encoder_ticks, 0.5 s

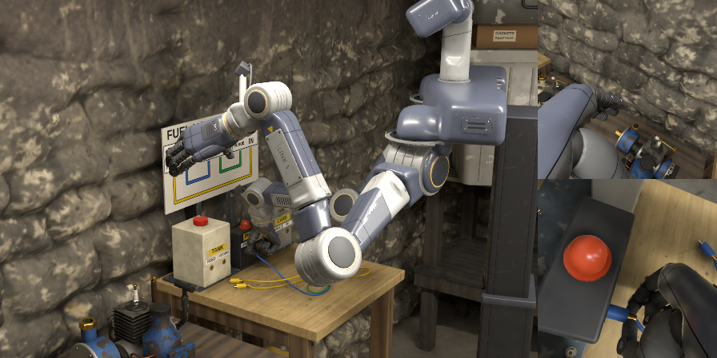R joints -10 44 42 48 -46 -75 109, 595 -332 46, 39 19 -90, -44 -82 -37, 0, tips 16 40 104, 19 55 107, 6 45 63, -10 43 57, -22 41 51. L joints 62 72 -33 104 71 -94 65, 502 290 517, 30 -64 -70, -89 -46 4, 96, tips 15 12 123, 21 -106 124, 4 -106 125, -13 -107 122, -28 -104 102. Torso joints 739. Base. Camera -56 1700 907, 27 -92 -28, -96 -28 0
1932,2550,2527,2591,1524,1189,3292,0,16,40,104,19,55,107,6,45,63,-10,43,57,-22,41,51,2753,2866,1673,3228,2859,977,2788,96,15,12,123,21,-106,124,4,-106,125,-13,-107,122,-28,-104,102,739,0,0,2048

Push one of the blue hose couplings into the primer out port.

1915,2527,2531,2631,1538,1190,3278,0,20,57,92,23,35,94,6,45,63,-10,43,56,-22,42,51,2756,2865,1675,3233,2862,975,2790,96,15,12,123,21,-106,124,4,-106,125,-13,-107,122,-28,-104,102,739,0,0,2049
